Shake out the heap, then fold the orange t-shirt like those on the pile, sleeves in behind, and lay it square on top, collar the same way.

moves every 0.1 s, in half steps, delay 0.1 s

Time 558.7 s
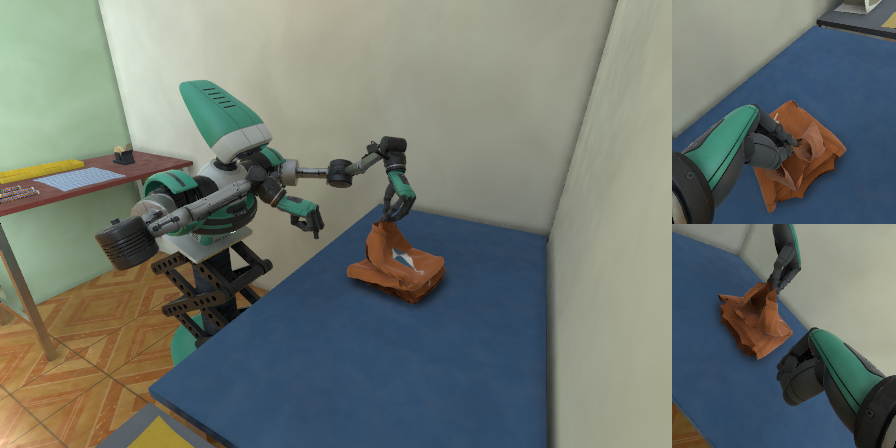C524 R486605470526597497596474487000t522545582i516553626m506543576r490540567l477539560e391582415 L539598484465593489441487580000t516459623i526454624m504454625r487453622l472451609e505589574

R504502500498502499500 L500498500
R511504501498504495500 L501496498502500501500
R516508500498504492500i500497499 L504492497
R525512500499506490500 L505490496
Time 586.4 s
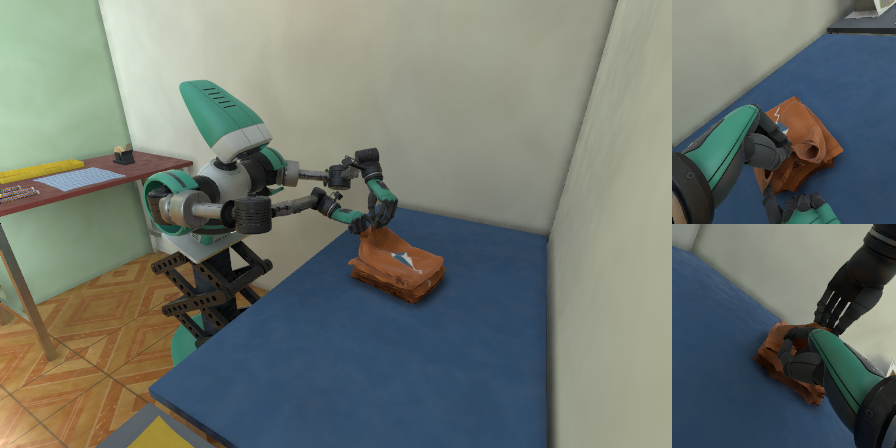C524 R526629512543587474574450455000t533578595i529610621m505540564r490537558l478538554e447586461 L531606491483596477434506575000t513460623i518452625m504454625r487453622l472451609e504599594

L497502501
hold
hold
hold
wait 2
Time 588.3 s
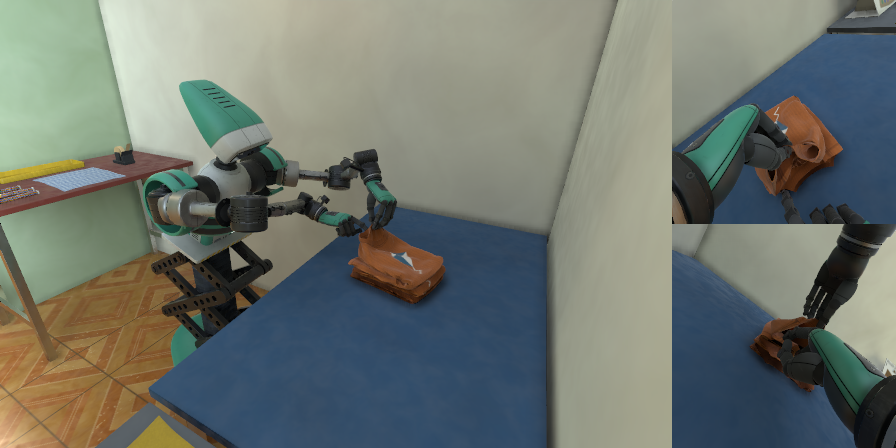C524 R516631510550582473572443460000t533578595i529610621m505540564r490537558l478538554e445580456 L530606491483596477434507575000t513460623i518452625m504454625r487453622l472451609e504600595

R491506466493496492500e487460486
R499502465495494493500e485468482
R502504467495494493500
R506504464496494491500
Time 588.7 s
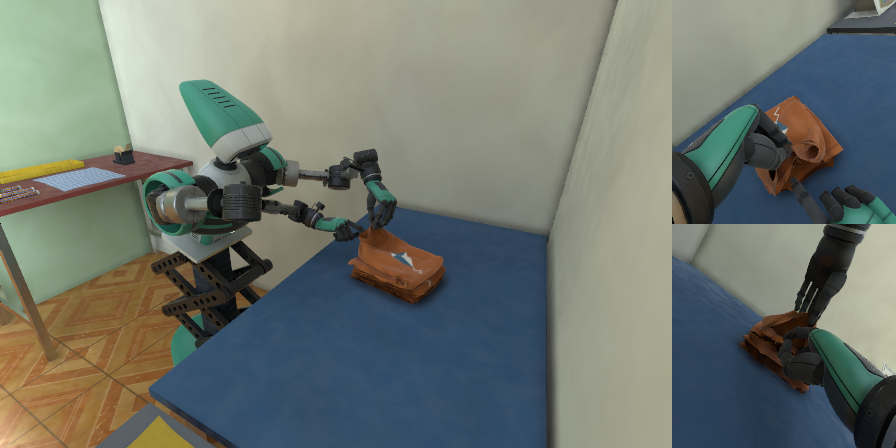C524 R516631503555578472570438465000t533578595i529610621m505540564r490537558l478538554e442574453 L530606491483596477434507575000t513460623i518452625m504454625r487453622l472451609e504600595

R509504466496494491500
R509502466496494491500
R504504468496494491500e488488484
R497502469e486476488
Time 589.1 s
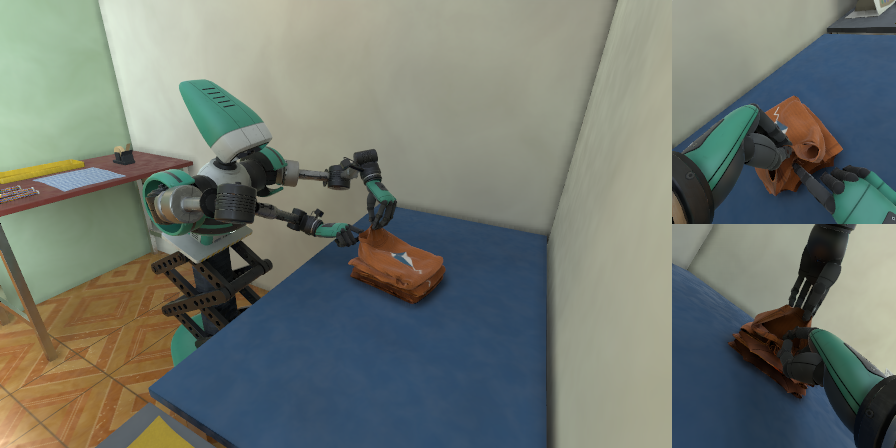C524 R517632496562574472567432470000t533578595i529610621m505540564r490537558l478538554e439573449 L530607491483596477434507575000t513460623i518452625m504454625r487453622l472451609e504600595

R494502469e486476488
R490498469500500500500e484478487
R483504468e483476486
R481500469e482472488
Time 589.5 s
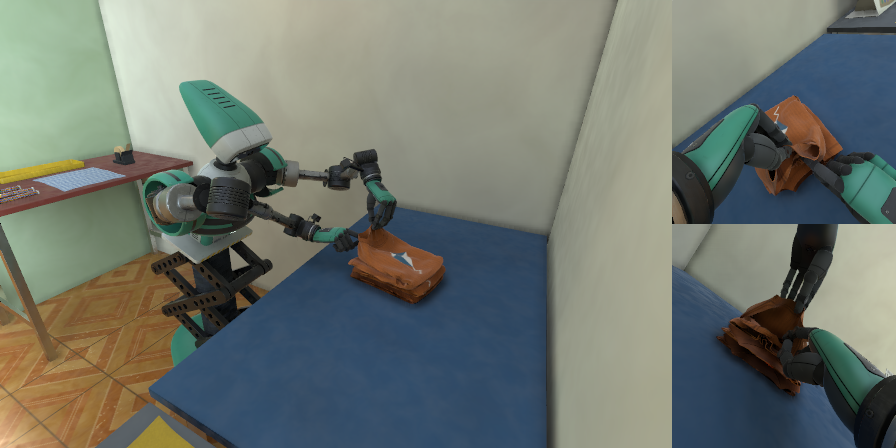C524 R515633490562573472567432470000t533578595i529610621m505540564r490537558l478538554e436568446 L530607491483596477434507575000t513460623i518452625m504454625r487453622l472451609e504600595

R479500472e484476491
R477504476e486478492
R478498474e483470498
R477500476e484472496
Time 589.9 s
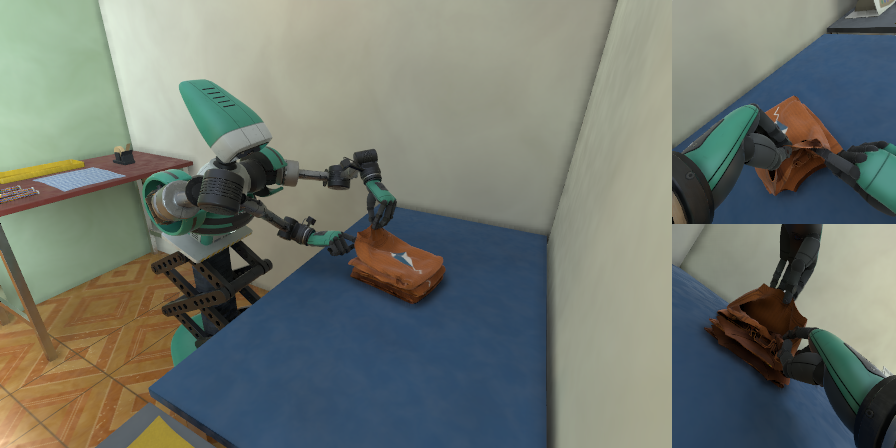C524 R511633484563573472567432470000t533578595i529610621m505540564r490537558l478538554e433563445 L530607491483596477434507575000t513460623i518452625m504454625r487453622l472451609e504599595

R476498478e485472499
R479502480e488480500
R485498482e488478500
R491500488e495490502
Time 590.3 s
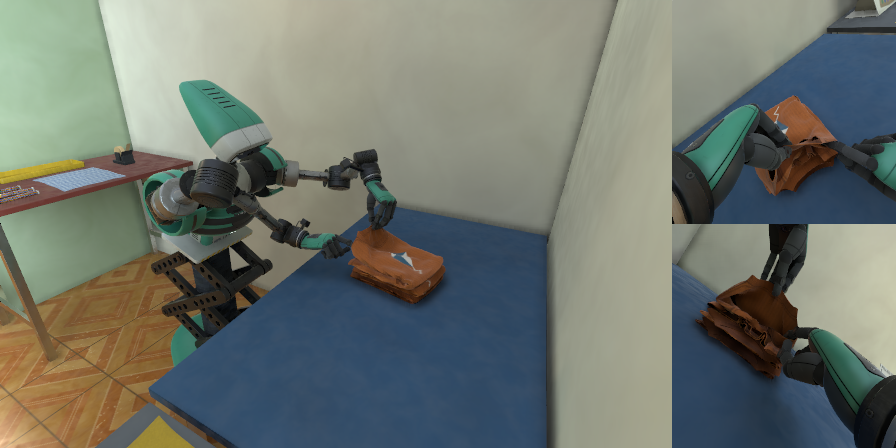C524 R507633480563573472567432470000t533578595i529610621m505540564r490537558l478538554e430558445 L530607491483596477434507575000t513460623i518452625m504454625r487453622l472451609e504600595

R492498493e496492500
hold
R498500499
hold
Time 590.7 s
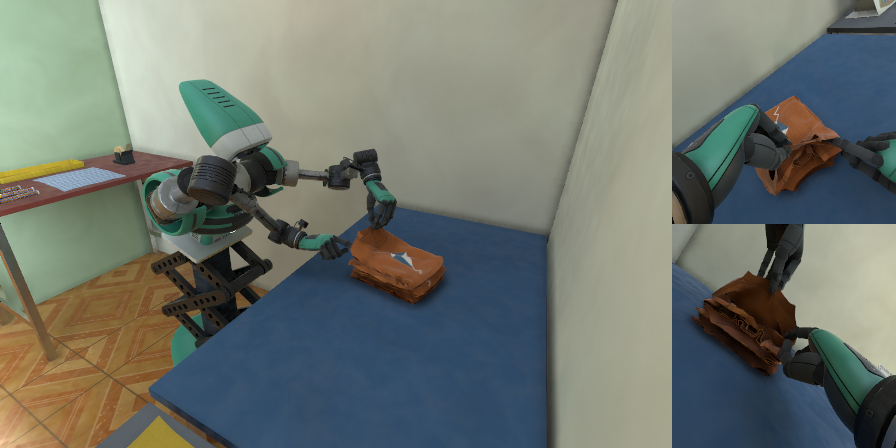C524 R506633479562573472567432470000t533578595i529610621m505540564r490537558l478538554e430557445 L530607491483596477434507575000t513460623i518452625m504454625r487453622l472451609e504600595

Ri499499501
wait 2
L499502502
R498500499502498501500 L496506503499500497500
R496502498501498503500 L493512505
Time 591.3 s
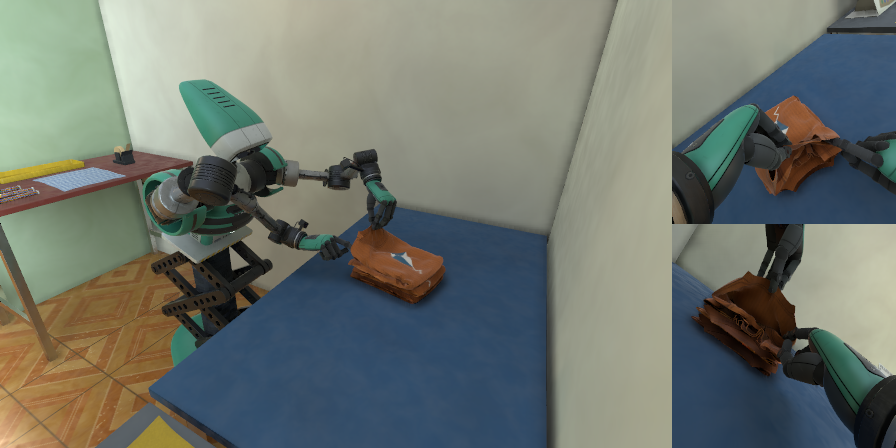C524 R506633479562573472567432470000t533578595i529610622m505540564r490537558l478538554e430558445 L530607491484596477434507575000t513460623i518452625m504454625r487453622l472451609e504600595

R494502499501498503500i500499500 L490516506498498495500
R493502501503498504500 L489520508497498494500
R489500499502496505500 L488524509497498494500
R485500499503496506500 L486524508498498492500
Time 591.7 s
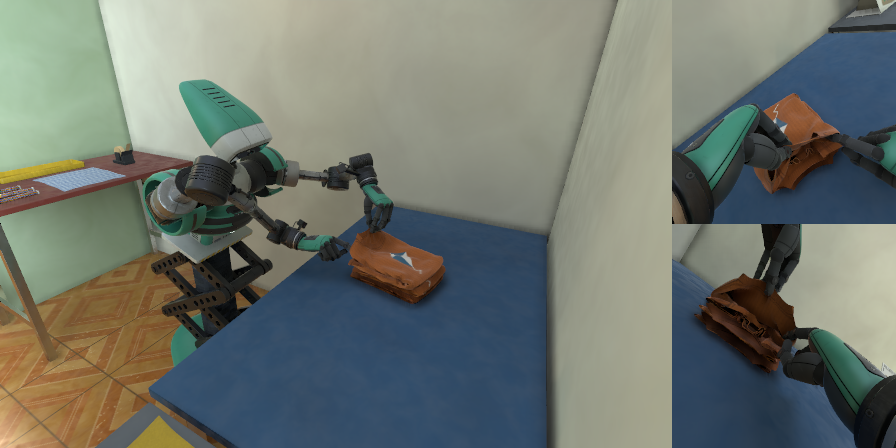C524 R505634479561575475569434471000t533578595i529609622m505540564r490537558l478538554e428557443 L528611492488596475434511574000t513460623i518452625m504454625r487453622l472451609e503602599

R477498501502494508500i500500499 L487522507499498490500
R467496502503494511500 L489520508497496489500
R462494502505494512500i500501499 L492516507497496489500
R461492501505494512500i500501500 L493514505499496490500
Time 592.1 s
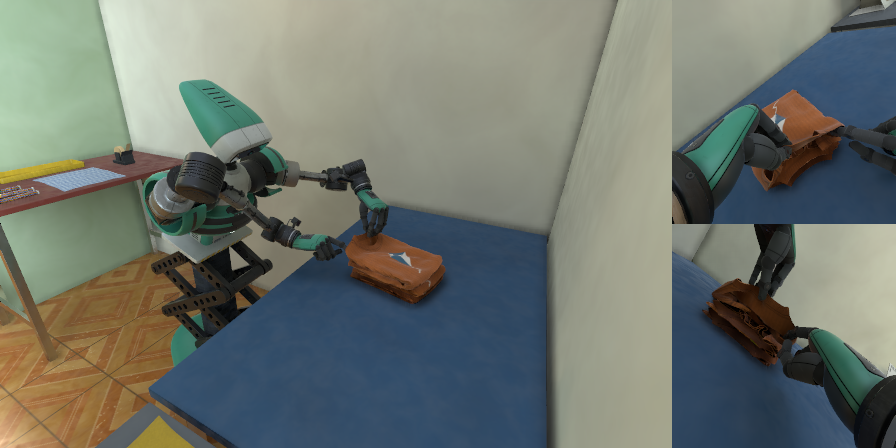C524 R499634480556580479575440472000t533578595i529610621m505540564r490537558l478538554e423554440 L527615494496596473433517572000t513460623i518452625m504454625r487453622l472451609e501604604

R464490494505494512500 L492512502499496490500
R472490485503494511500 L494512503497496489500e495500518
R477486476503494511500e443498462 L494510503495498488500
R479486472503494511500e436510451 L495506504494498490500
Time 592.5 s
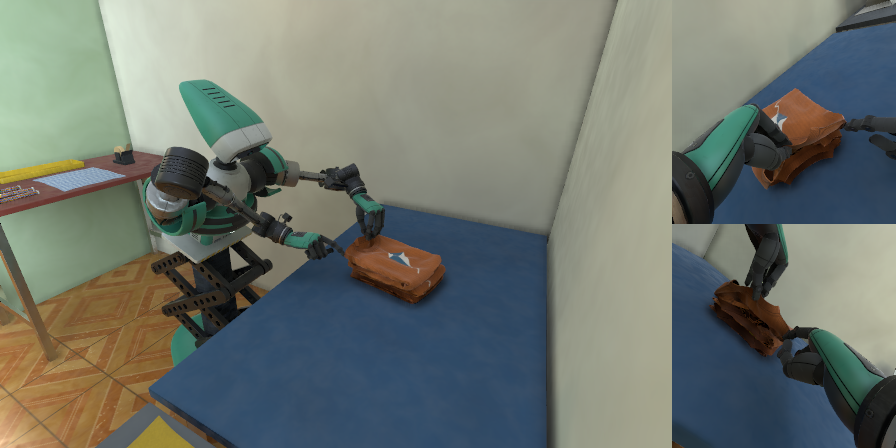C524 R493632477551584483580446474000t533578595i529610621m505540564r490537558l478538554e414551435 L526618494503596471433524570000t513460623i518452625m504454625r487453622l472451609e500605607

R477484471503494511500e430522445 L494508503494498490500
R478482470502494508500e428528449 L495508502494496490500
R478480470502494508500e426524457 L495508502497496489500
R480480471502496508500e428528461 L496506503497498489500
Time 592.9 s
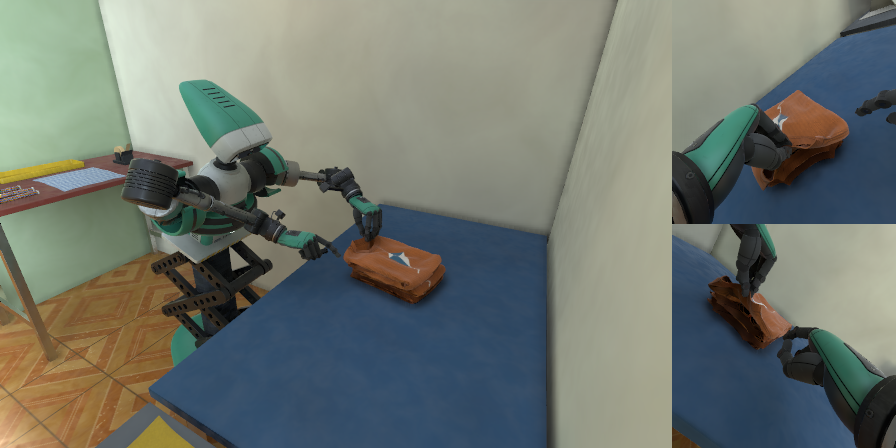C524 R488629471546588487585452476000t533578595i529610621m505540564r490537558l478538554e399555425 L525619495510594467433531568000t513460623i518452625m504454625r487453622l472451609e499606609

R479480472503496511500e430530466 L496506503495498488500
R480480473503494511500e431532471 L496506503494498490500
R483480472502494508500e435528478 L496506503494496490500
R485480473501496507500e443532480 L496506503494496490500
